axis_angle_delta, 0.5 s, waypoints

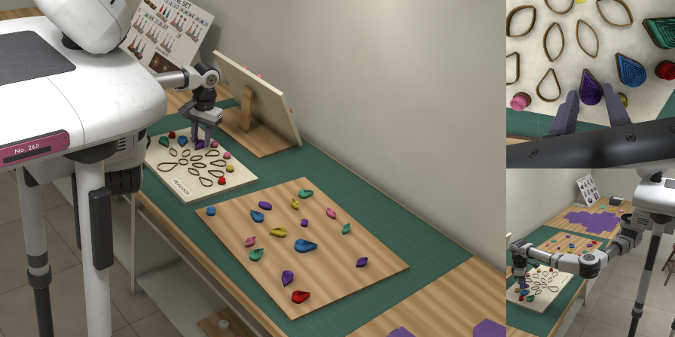R 718 323 836, 0 0 -100, -40 91 0, 34. Base. Camera -296 -977 1843, 58 60 -55, 77 -63 11

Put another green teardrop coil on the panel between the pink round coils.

position: -0.6 -1.5 2.0; rotation: -0.39 0.45 0.81 0.5; gripper: 4.2
base: 0.0 0.0 0.0
